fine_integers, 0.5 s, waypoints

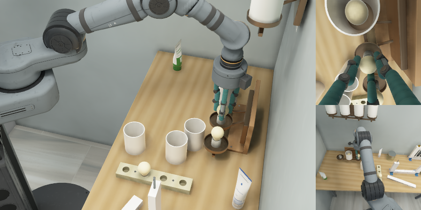R 645 -195 118, 0 0 -100, 99 -11 0, 37. Camera 120 -940 1010, 26 67 -70, 93 -37 0
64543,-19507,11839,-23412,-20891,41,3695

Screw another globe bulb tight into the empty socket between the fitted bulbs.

64553,-19495,11824,-30249,-8438,100,3149
